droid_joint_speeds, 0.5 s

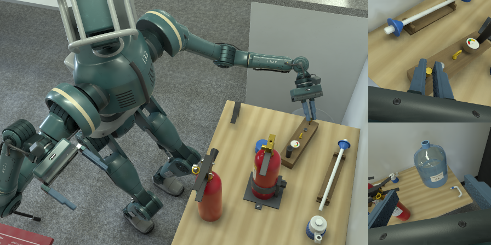R joints 0 72 66 136 90 -93 -152, 335 -381 487, 89 10 -44, 10 -99 -2, 110. L joints 28 38 3 58 -98 71 -72, 586 424 81, 60 -55 -57, -68 -73 -1, 12. Torso joints 347. Base. Camera 860 -541 1321, -43 43 -80, 78 62 -9

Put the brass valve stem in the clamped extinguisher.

[0.00, 0.00, 0.00, 0.00, 0.00, 0.00, 0.00, 0.00, -0.07, 0.05, -0.02, 0.80, -0.12, 0.16, 0.71, 1.00, -0.001, 0.000, 0.000, 0.000]
